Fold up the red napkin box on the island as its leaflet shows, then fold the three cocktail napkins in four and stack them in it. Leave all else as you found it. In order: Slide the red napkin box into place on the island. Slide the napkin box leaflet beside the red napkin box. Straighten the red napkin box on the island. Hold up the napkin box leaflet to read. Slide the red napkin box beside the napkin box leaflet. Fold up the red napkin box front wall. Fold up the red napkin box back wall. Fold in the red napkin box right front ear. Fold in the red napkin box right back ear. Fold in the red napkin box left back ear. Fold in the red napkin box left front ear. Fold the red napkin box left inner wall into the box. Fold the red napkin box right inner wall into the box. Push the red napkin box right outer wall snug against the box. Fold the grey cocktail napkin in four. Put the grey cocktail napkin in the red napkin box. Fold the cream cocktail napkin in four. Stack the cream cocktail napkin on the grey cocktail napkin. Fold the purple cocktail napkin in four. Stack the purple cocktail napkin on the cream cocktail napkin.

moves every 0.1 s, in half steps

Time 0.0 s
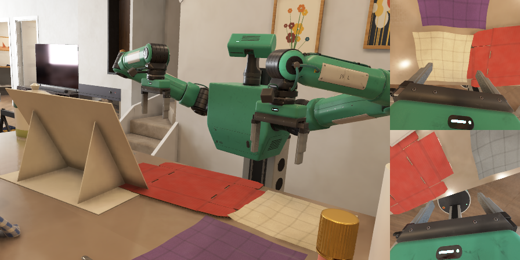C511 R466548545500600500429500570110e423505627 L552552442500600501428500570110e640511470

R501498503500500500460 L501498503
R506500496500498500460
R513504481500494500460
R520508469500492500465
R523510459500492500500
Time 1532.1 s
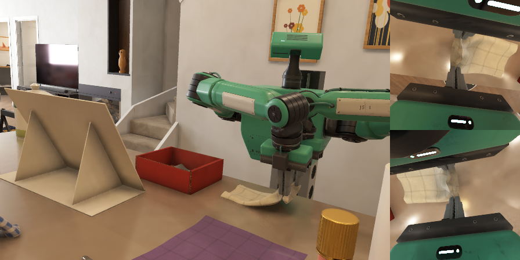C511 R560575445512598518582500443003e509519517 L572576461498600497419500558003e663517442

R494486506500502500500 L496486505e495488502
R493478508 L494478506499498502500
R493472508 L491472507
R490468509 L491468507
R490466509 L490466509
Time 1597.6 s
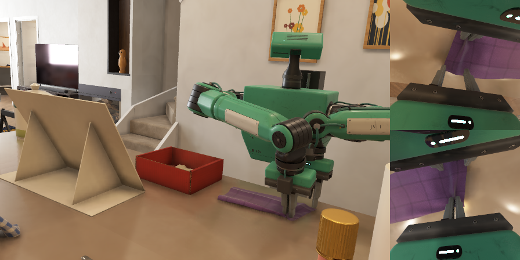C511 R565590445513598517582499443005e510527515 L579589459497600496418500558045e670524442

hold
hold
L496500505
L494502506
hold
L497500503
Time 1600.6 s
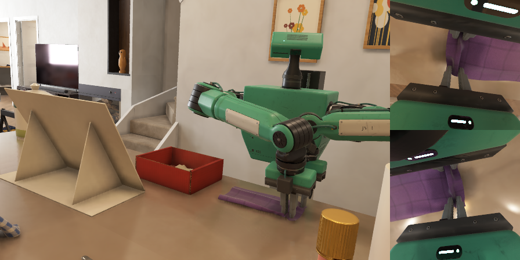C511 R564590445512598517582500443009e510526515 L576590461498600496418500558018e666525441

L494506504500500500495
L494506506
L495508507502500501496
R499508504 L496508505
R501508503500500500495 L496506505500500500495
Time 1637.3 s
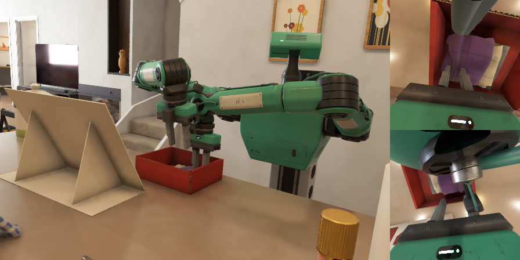C511 R492559485512598518581500442046e457512564 L508584499497600496419500558024e590513458

L502498501
hold
L501496503
L501492503
L502486501
L504482499
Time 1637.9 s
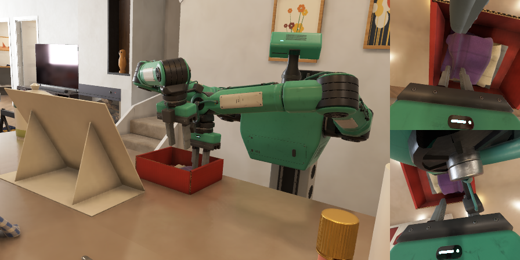C511 R492559485512598518581500442046e457512564 L508583499497600496419500558024e590513458

L504476501e503488503
L504470501e502484505
L502468501e503486503
L504466501
L505466504
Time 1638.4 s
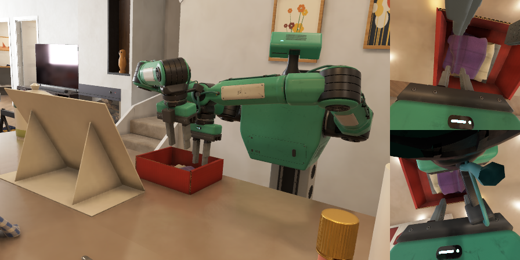C511 R492559485512598518581500442046e457512564 L508576499497600496419500558024e591508459

L505472504
L505478504
hold
hold
hold
hold
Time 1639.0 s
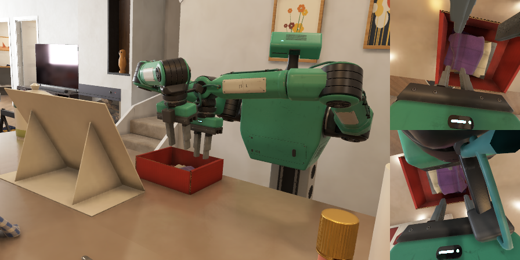C511 R492559485512598518581500442046e457512564 L508571500497600496419500558024e592506459

R502488501497500501500 L512486502
R499476502495500502506 L521476501503500499508
R497464508 L530468498
R498458512497500503514 L536468494501500498521
R493454519497500503500 L539466491
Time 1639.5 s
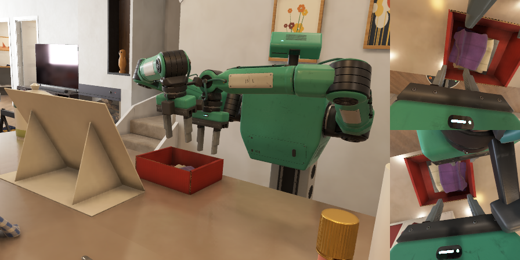C511 R491553486511598515581500442063e457509566 L514566499498600497419500558046e597504458

R489452530495500502511 L543466488500500500514e541482487
R483454541495500502500 L548466483e546482485
R483456549497500503510 L552466480501500498515e548486483
R480460557497500503500 L552466478
R475466563497500503511 L554468475503500499514
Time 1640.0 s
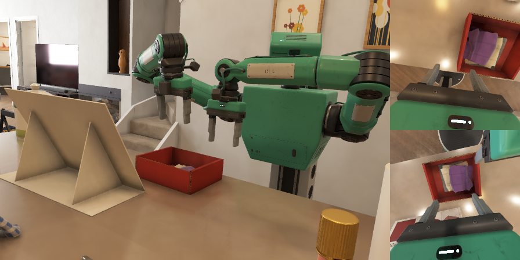C511 R486542497508599511581500442084e454505578 L526557494498600498419500558076e609499454

R471472568497500503500e487480572 L556470473
R470478572497500503511e491476578 L557472471501498498514
R470482572497498503500e488494576 L558472470
R466488571497500503504e485512571 L558474468501500498506
R465492568497500503500e486518569 L556476467
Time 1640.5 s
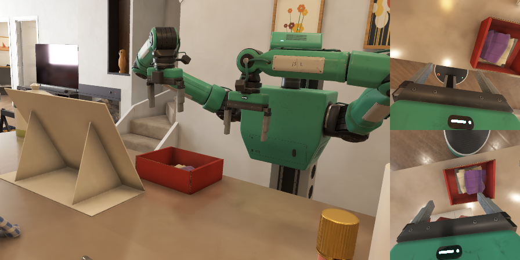C511 R477537516505600507582500442110e450503599 L541550486499600499418500558110e626498449

R465494568497500503500e488520568 L554478466
R466496566497500503500e489522566 L554478466501500498500
R467498563e492524559 L553480470
R469498557497500503500e495522556 L549484469503500499500
R471500551497500503500 L545486469
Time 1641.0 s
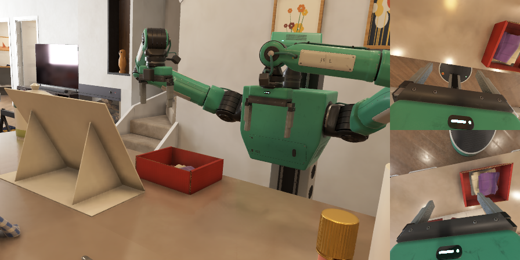C511 R468536533503600503582500442110e447509617 L554545478500600500418500558110e641499447

R476500544497500503500 L542486471
R478502537497500503500 L539488474
R483500530497500503500 L536490477
R487500523497500503500 L528492480
R495500515 L517494487
